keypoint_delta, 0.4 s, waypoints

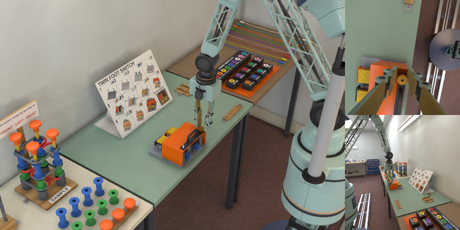R 154 1314 1727, -1 100 -1, 81 0 -58, 32. Base. Camera 1443, 1 59 81, 100 -1 0

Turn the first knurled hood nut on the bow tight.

R479500467502500503502500502 B500501500
